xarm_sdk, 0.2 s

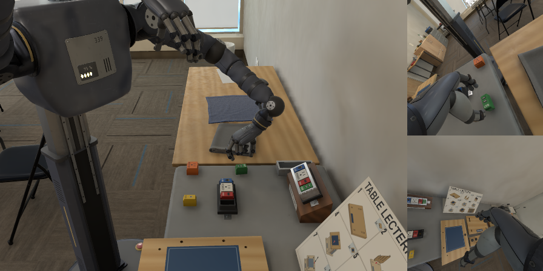R 370 47 1311, 0 0 -100, 100 0 0, 96, tips 15 -12 123, 21 106 124, 4 106 125, -13 107 122, -28 104 102. L 323 415 822, 0 0 -100, 67 74 0, 56, tips 15 -11 124, 24 -82 126, 7 -82 126, -10 -40 66, -22 -39 60. Base. Camera 869 -493 1517, -54 68 -50, 79 61 -2
right.set_servo_cartesian([370.4, 47.1, 1310.5, 180.0, 0.0, 90.0])
right.set_gripper_position(850)
right.move_thumb(14.9, -12.0, 123.1)
right.move_index(21.1, 105.6, 124.2)
right.move_middle(3.9, 106.3, 125.3)
right.move_ring(-12.6, 106.7, 121.6)
right.move_little(-28.2, 104.4, 102.2)
left.set_servo_cartesian([323.4, 414.7, 822.0, 179.9, 0.2, 137.8])
left.set_gripper_position(494)
left.move_thumb(14.9, -11.4, 124.5)
left.move_index(23.8, -82.0, 125.7)
left.move_middle(6.5, -82.4, 125.5)
left.move_ring(-9.7, -39.9, 65.9)
left.move_little(-21.5, -39.4, 59.6)
base.move(0.0, 0.0, 0.0)

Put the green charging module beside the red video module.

right.set_servo_cartesian([370.1, 47.0, 1310.5, 180.0, -0.1, 90.0])
left.set_servo_cartesian([323.3, 415.1, 807.4, 179.7, -0.2, 134.3])
left.set_gripper_position(496)
left.move_thumb(15.0, -11.9, 124.5)
left.move_index(23.8, -82.2, 125.7)
left.move_middle(6.5, -82.5, 125.6)
left.move_ring(-9.8, -39.9, 65.7)
left.move_little(-21.4, -39.4, 59.7)
base.move(-0.2, 0.0, 0.0)
